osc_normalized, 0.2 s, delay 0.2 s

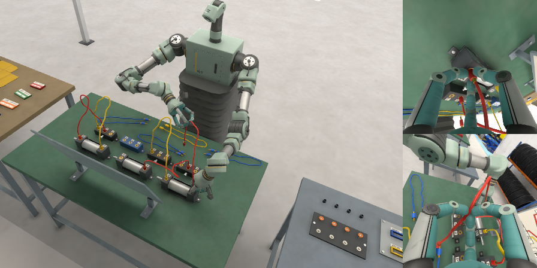R 452 69 280, 37 86 -35, 92 -39 0, 6, tips 0 -11 132, 8 6 132, -9 6 131. L 658 216 85, 8 -35 -93, 96 -24 17, 16, tips 0 15 146, 9 -7 144, -19 -8 147. Base. Camera 1346 515 1234, -65 -27 -71, -44 90 6

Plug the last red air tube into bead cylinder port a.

[0.000, 0.000, 0.000, 0.000, 0.000, 0.000, 1.00, 0.000, 0.000, 0.000, 0.000, 0.000, 0.000, 0.000, 0.000, 0.000, -0.127, 0.239, 0.165, -0.086, 0.025, 0.063, 0.45, 0.000, 0.000, 0.000, 0.011, -0.003, 0.003, 0.006, -0.001, 0.004, 0.000, 0.000, 0.000]
